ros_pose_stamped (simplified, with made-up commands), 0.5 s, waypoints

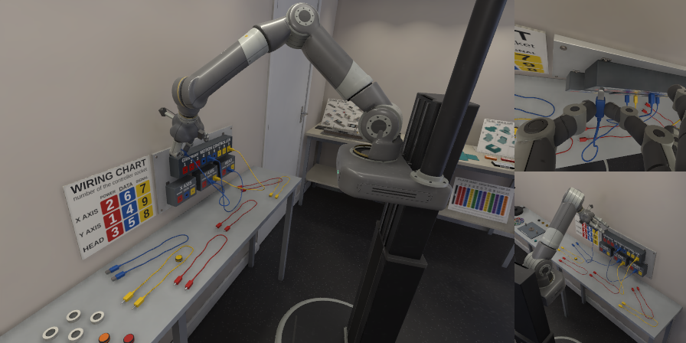R 715 47 1168, 35 -44 -83, -23 -90 38, 8, tips 0 -17 175, 30 95 176, 0 14 178, -30 102 173. Base. Camera 250 907 1523, 19 -89 -41, -97 -23 6
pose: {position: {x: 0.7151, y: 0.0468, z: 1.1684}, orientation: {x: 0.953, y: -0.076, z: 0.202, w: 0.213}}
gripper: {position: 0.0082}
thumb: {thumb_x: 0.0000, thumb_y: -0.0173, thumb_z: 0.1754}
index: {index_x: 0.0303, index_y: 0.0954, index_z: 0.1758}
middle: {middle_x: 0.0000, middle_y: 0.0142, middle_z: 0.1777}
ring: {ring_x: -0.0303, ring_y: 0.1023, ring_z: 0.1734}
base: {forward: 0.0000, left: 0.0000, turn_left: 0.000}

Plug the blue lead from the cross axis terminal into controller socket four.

pose: {position: {x: 0.7559, y: 0.0360, z: 1.1576}, orientation: {x: 0.952, y: -0.076, z: 0.207, w: 0.210}}
gripper: {position: 0.0000}
thumb: {thumb_x: 0.0000, thumb_y: -0.0114, thumb_z: 0.1731}
middle: {middle_x: 0.0000, middle_y: 0.0033, middle_z: 0.1734}
ring: {ring_x: -0.0303, ring_y: 0.1020, ring_z: 0.1735}
base: {forward: 0.0001, left: 0.0000, turn_left: 0.001}
